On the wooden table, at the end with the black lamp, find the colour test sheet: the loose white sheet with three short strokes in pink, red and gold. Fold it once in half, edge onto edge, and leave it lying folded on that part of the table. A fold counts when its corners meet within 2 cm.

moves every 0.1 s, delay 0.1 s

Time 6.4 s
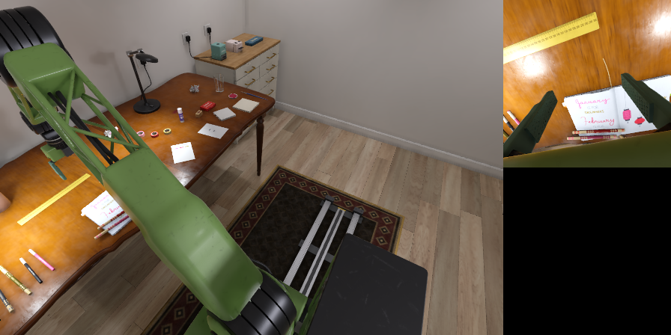C544 R318681429500600500551500586104e387541375

hold
R504502494500496500500
R509505484500491500500
R514508474500486500500
R518510468500482500500
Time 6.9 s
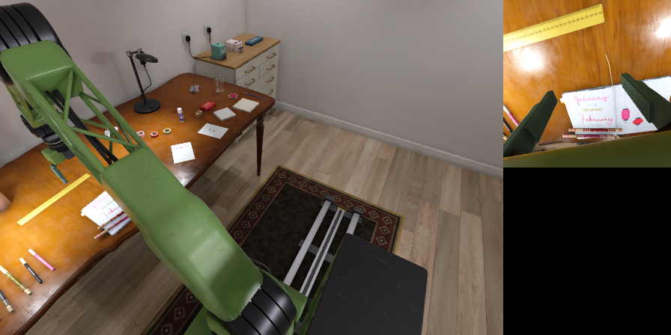C544 R322683422500600500540500592104e388538373

R521511463500479500500
R523512460500477500500
R523514458500476500500
R524513458500476499500
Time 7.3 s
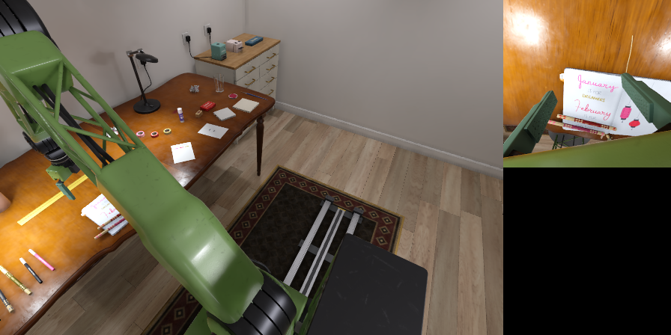C544 R333689403499600501502499600104e388532366

R524513460499477499500
R521512462499478500500
R519510467500481500500
R516508473500485500500
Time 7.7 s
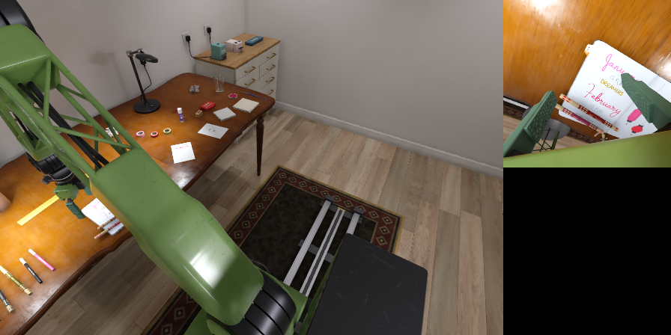C544 R342694388499600501471499596104e388528360

R510506482499490499500
R504503493
R501501499500499500500
hold
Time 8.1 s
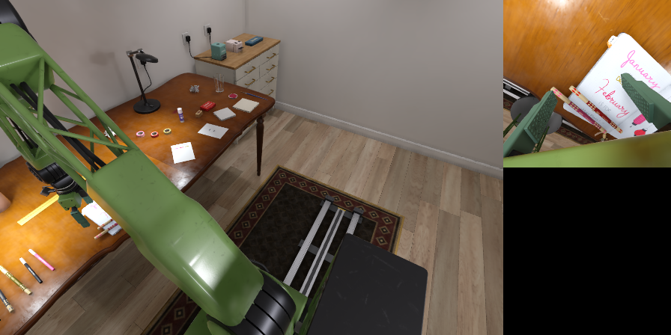C544 R345695384500600500464500593104e387527358

hold
B500498500
B500492500
B500485500
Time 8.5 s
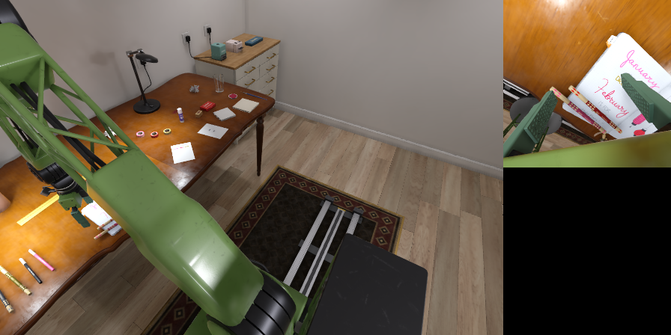C544 R345695385500600500465500594104e387527358

B500477500
R500500500 B500470500
B499463500
B499457500
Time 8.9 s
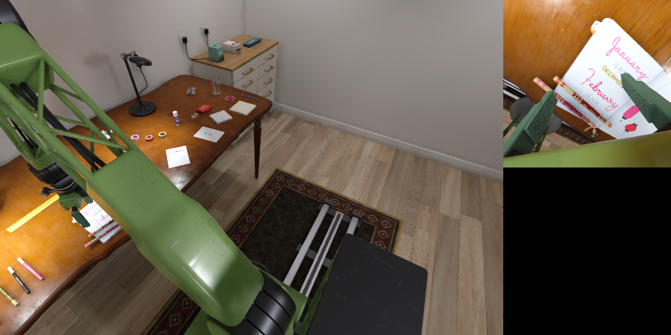C544 R344695385500600500465500594104e386527356

B500451500
B500446501
B499442501
B499439500
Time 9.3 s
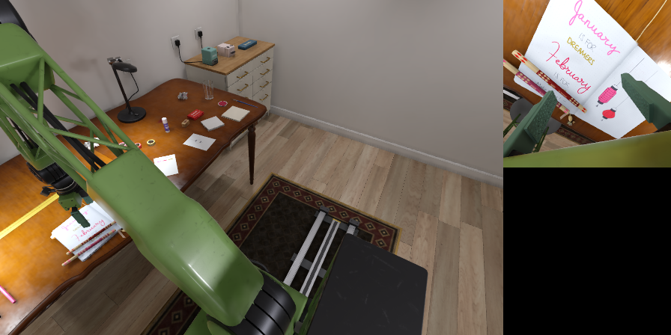C544 R344695385500600500465500594104e387527358

B500436500
B499434500
B499433500
B500434500
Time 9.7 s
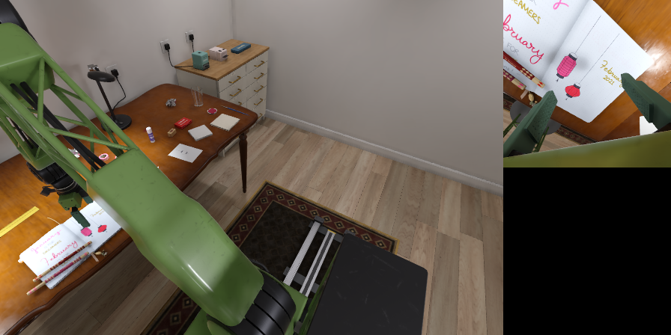C544 R344695385500600500465500594104e387527358

B499435501
B499436501
B500438500
B499442500
